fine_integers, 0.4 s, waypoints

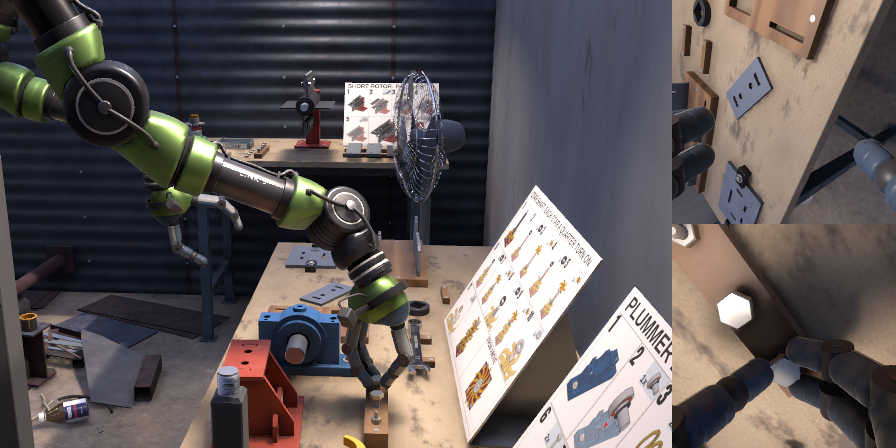R 593 -124 851, 0 0 -100, -87 49 0, 7, tips 0 -15 145, 12 10 146, -12 9 147. L 283 244 938, 70 14 -70, -68 -19 -71, 80, tips 0 50 145, 12 -48 146, -12 -48 146. Base. Camera 599 -1113 1350, -6 96 -27, 100 7 0
59299,-12389,85106,15811,-27124,-11,721,0,-1453,14462,1151,1018,14625,-1152,938,14660,28261,24374,93798,-19464,15069,-6724,8021,0,4967,14500,1152,-4753,14647,-1152,-4775,14643,0,0,0

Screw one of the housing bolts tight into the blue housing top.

59277,-12348,86743,15812,-27127,-8,0,0,-895,14247,1152,596,14441,-1152,336,14462,28245,24372,93803,-19463,15066,-6727,8030,0,4946,14501,1152,-4781,14647,-1152,-4804,14643,3,-1,-3
